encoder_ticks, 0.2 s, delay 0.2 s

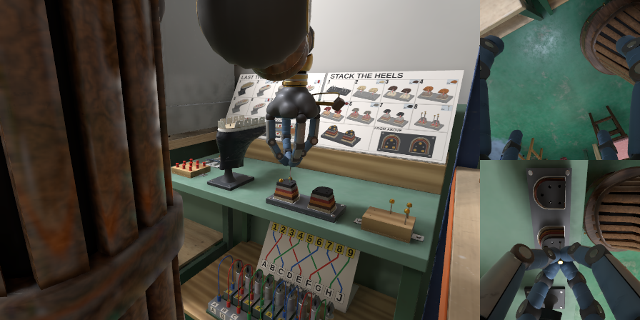R joints -2 -17 1 116 0 -99 -114, 409 -239 130, 0 0 -100, -42 91 0, 6, tips 0 -12 178, 13 0 178, 0 13 178, -12 0 178. L joints 98 -36 -52 137 -29 -110 27, 348 353 277, 0 0 -100, 0 -100 0, 195, tips 0 110 179, 110 0 179, 0 -110 179, -110 0 179. Torso joints 651. Base. Camera -295 -320 321, 92 29 -27, 30 -96 0
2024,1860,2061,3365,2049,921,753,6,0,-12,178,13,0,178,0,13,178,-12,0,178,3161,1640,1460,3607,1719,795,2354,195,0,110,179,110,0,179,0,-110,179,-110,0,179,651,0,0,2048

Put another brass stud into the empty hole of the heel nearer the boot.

2024,1860,2062,3349,2050,937,753,0,0,-5,174,1,0,172,0,3,172,-1,0,172,3161,1640,1460,3607,1719,795,2354,195,0,110,179,110,0,179,0,-110,179,-110,0,179,651,0,0,2048
